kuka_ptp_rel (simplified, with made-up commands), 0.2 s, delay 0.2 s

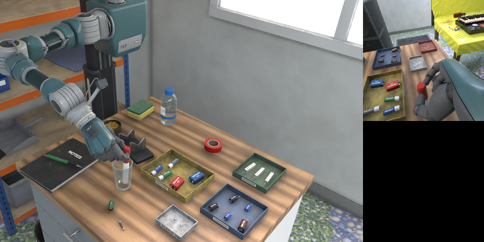R joints 92 82 -95 83 -77 35 -142, 609 -458 119, 34 55 -76, 86 -51 2, 11, tips 18 28 108, 18 63 109, 6 45 63, -10 42 56, -22 42 51. Torso joints 674. Camera 1217 -978 753, -53 65 -55, 76 65 5

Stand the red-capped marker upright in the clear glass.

PTP_REL {A1 2.34, A2 1.28, A3 3.03, A4 -1.23, A5 1.28, A6 5.52, A7 -1.92}
GRIP(29.2)
SET_thumb({thumb_x -0.9, thumb_y -1.9, thumb_z -0.8})
SET_index({index_x -0.1, index_y 1.9, index_z -0.2})
SET_middle({middle_x 0.0, middle_y 0.8, middle_z 2.4})
SET_ring({ring_x 0.0, ring_y -1.1, ring_z 4.5})
SET_little({little_x 1.0, little_y -1.2, little_z 3.5})
